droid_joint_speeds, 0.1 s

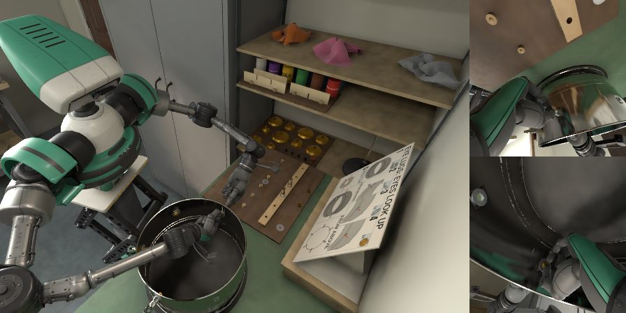R joints 79 61 -93 111 119 -37 133, 456 -44 115, 23 97 0, -8 1 -100, 1, tips 18 34 106, 18 58 108, 7 43 67, -10 40 59, -21 39 54. L joints 58 35 -57 83 112 -79 116, 469 0 115, -23 -97 0, 13 -3 99, 0, tips 15 -40 124, 16 -54 125, 7 -45 64, -10 -42 57, -22 -41 52. Torso joints 346. Base. Camera 652 -504 833, -22 70 -68, 95 30 0

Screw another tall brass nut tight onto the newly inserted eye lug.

[-0.06, -0.18, 0.13, -0.40, 0.69, -0.63, 0.06, 1.00, 0.000, 0.000, 0.000, 0.000, 0.000, 0.000, 0.000, 0.000, 0.000, 0.000, 0.000, 0.000, 0.000, 0.000, 0.000, -0.42, 0.43, 0.12, 0.73, -0.38, 1.11, -1.03, 1.00, 0.010, -0.022, -0.001, 0.011, 0.021, -0.010, 0.000, -0.011, -0.006, 0.000, 0.000, 0.000, 0.000, 0.000, 0.000, -0.003, 0.000, 0.000, 0.00]
